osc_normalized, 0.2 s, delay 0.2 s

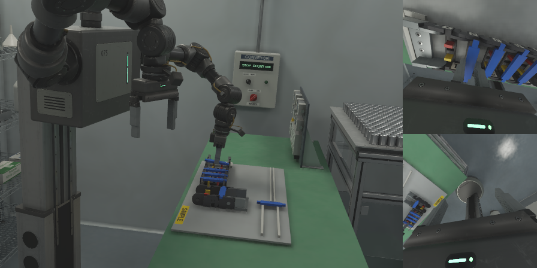R 390 -259 408, 0 0 -100, -33 -94 0, 110. L 318 547 80, -8 -2 -100, 22 -98 0, 21. Base. Camera 839 -1237 687, -31 92 -26, 94 33 6

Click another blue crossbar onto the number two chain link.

[0.000, 0.000, 0.000, 0.000, 0.000, 0.000, -1.00, 0.000, -0.002, -0.002, 0.000, 0.000, 0.000, 1.00, 0.000, 0.000, 0.000]
